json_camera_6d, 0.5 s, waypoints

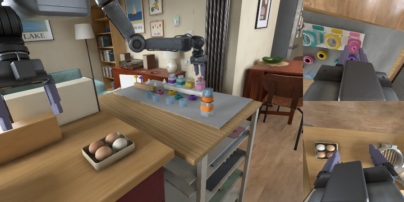R -263 34 391, 30 95 10, -55 26 -79, 94. L 322 -182 1158, 23 84 50, 69 22 -69, 32. Base. Camera 436, -7 -93 -37
{"right": {"position": [-0.263, 0.034, 0.391], "rotation": [0.779, -0.177, -0.601, -0.552, 0.260, -0.793], "gripper": 0.094}, "left": {"position": [0.322, -0.182, 1.158], "rotation": [0.686, -0.500, 0.529, 0.691, 0.220, -0.688], "gripper": 0.032}, "base": [0.000, 0.000, 0.000]}

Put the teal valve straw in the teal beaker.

{"right": {"position": [-0.262, 0.034, 0.391], "rotation": [0.779, -0.178, -0.601, -0.552, 0.260, -0.792], "gripper": 0.094}, "left": {"position": [0.145, -0.156, 1.201], "rotation": [0.703, -0.563, 0.434, 0.643, 0.243, -0.726], "gripper": 0.026}, "base": [0.000, 0.000, 0.000]}
